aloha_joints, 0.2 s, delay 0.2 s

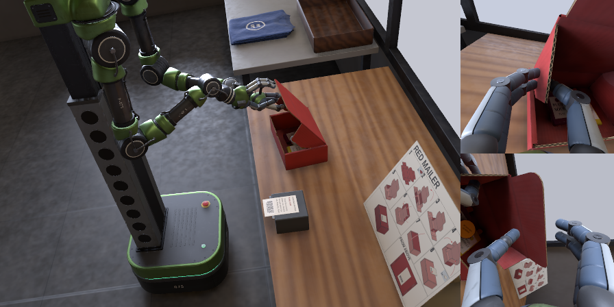R joints -28 -12 123 -15 -68 20, 552 -49 262, 98 15 -9, 9 1 100, 58, tips 0 -38 145, 12 37 147, -12 37 147. L joints -18 -7 91 81 -21 19, 611 56 132, 96 2 -27, 4 -100 7, 0, tips 0 12 144, 12 -3 143, -12 -5 145. Torso joints 677. Base. Camera 544 -1429 1235, -10 74 -67, 99 0 -15
[-0.309, -0.122, 1.582, 1.415, -0.374, 0.332, 0.00, 0.000, 0.012, 0.144, 0.012, -0.003, 0.143, -0.012, -0.005, 0.145, -0.495, -0.208, 2.148, -0.258, -1.195, 0.346, 0.46, 0.000, -0.038, 0.145, 0.012, 0.037, 0.147, -0.012, 0.037, 0.147, 0.677, 0.000, 0.000, 0.000]

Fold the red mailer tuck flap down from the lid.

[-0.309, -0.118, 1.575, 1.413, -0.378, 0.332, 0.00, 0.000, 0.003, 0.140, 0.012, 0.012, 0.135, -0.012, -0.002, 0.144, -0.425, -0.177, 2.133, -0.199, -1.195, 0.266, 0.38, 0.000, -0.033, 0.145, 0.012, 0.032, 0.147, -0.012, 0.032, 0.147, 0.677, 0.000, 0.000, 0.000]
